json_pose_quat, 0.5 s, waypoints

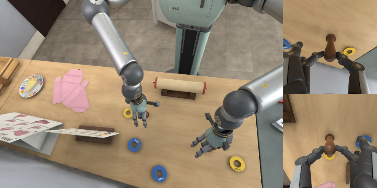R 603 -56 112, 0 2 -100, 96 29 0, 24, tips 0 -22 144, 23 78 145, 0 20 146, -23 78 145. L 642 296 113, 26 12 -96, -55 83 -4, 25, tips 0 23 144, 23 -78 145, 0 -20 146, -23 -77 145. Base. Camera 776 148 806, -32 -32 -89, -42 89 -17
{"right": {"position": [0.603, -0.056, 0.112], "rotation": [0.007, -0.597, -0.802, -0.007], "gripper": 0.024, "thumb": [0.000, -0.022, 0.144], "index": [0.023, 0.078, 0.145], "middle": [0.000, 0.020, 0.146], "ring": [-0.023, 0.078, 0.145]}, "left": {"position": [0.642, 0.296, 0.113], "rotation": [0.143, -0.288, 0.947, 0.022], "gripper": 0.025, "thumb": [0.000, 0.023, 0.144], "index": [0.023, -0.078, 0.145], "middle": [0.000, -0.020, 0.146], "ring": [-0.023, -0.077, 0.145]}, "base": [0.000, 0.000, 0.000]}

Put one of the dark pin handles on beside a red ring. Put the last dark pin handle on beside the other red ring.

{"right": {"position": [0.580, -0.092, 0.109], "rotation": [0.198, -0.588, -0.777, -0.108], "gripper": 0.010, "thumb": [0.000, 0.001, 0.134], "middle": [0.000, -0.014, 0.128]}, "left": {"position": [0.576, 0.303, 0.112], "rotation": [0.016, -0.422, 0.891, -0.167], "gripper": 0.010, "thumb": [0.000, 0.005, 0.138], "middle": [0.000, 0.006, 0.135]}}
